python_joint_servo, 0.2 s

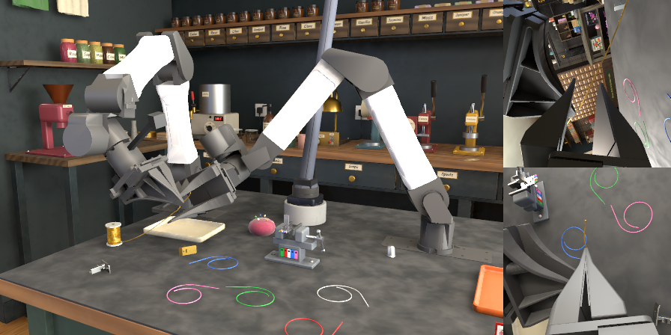R joints 12 13 105 57 49 108, 374 -88 987, -7 65 -75, 99 -3 -12, 0. L joints 71 28 113 -19 157 95, 354 -125 953, 98 -1 -20, -18 43 -88, 27. Camera 975 381 1179, -87 -47 -18, -47 88 0
right.servo_j([0.206, 0.220, 1.839, 0.996, 0.859, 1.884])
right.gripper.move(0.000)
left.servo_j([1.240, 0.484, 1.981, -0.336, 2.746, 1.652])
left.gripper.move(0.027)

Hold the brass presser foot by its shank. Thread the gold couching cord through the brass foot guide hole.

right.servo_j([0.179, 0.222, 1.851, 0.997, 0.858, 1.862])
left.servo_j([1.268, 0.463, 1.985, -0.297, 2.764, 1.683])
